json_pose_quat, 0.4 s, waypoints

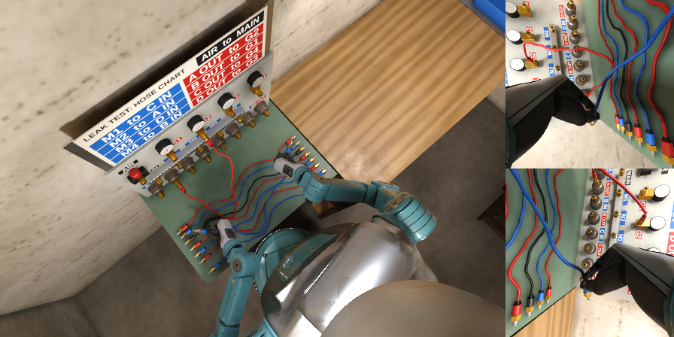R 409 -198 1009, 43 -56 -71, 80 60 1, 0, tips 14 38 125, 16 55 126, 7 45 63. L 379 182 974, 46 55 -70, -77 63 -1, 0, tips 15 -38 125, 16 -55 127, 6 -45 63. Base. Camera 236 106 2104, 19 -16 -97, -64 -77 0
{"right": {"position": [0.409, -0.198, 1.009], "rotation": [0.343, 0.416, 0.825, -0.168], "gripper": 0.000, "thumb": [0.014, 0.038, 0.125], "index": [0.016, 0.055, 0.126], "middle": [0.007, 0.045, 0.063]}, "left": {"position": [0.379, 0.182, 0.974], "rotation": [0.352, -0.396, 0.833, 0.161], "gripper": 0.000, "thumb": [0.015, -0.038, 0.125], "index": [0.016, -0.055, 0.127], "middle": [0.006, -0.045, 0.063]}, "base": [0.000, 0.000, 0.000]}

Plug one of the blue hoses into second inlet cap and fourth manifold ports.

{"right": {"position": [0.456, -0.173, 1.029], "rotation": [0.362, 0.282, 0.881, -0.113], "thumb": [0.017, 0.056, 0.118], "index": [0.019, 0.036, 0.118]}, "left": {"position": [0.410, 0.156, 0.984], "rotation": [0.370, -0.264, 0.885, 0.105], "thumb": [0.018, -0.064, 0.114], "index": [0.021, -0.028, 0.114]}}
